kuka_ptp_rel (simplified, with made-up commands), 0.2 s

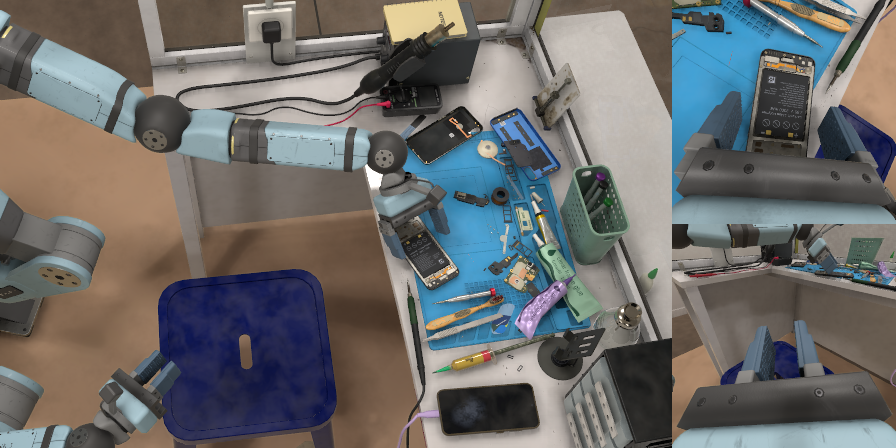R joints 10 12 -11 106 -89 53 -76, 575 -116 29, 40 91 7, 89 -41 21, 25. L joints 67 -2 20 29 20 -65 122, 936 234 34, 55 -51 -67, -68 -73 0, 86. Torso joints 118. Camera 921 -563 1518, -8 47 -88, 97 25 5

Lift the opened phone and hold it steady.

L: PTP_REL {A1 0.09, A2 0.11, A3 0.10, A4 -1.24, A5 0.18, A6 1.02, A7 -0.55}
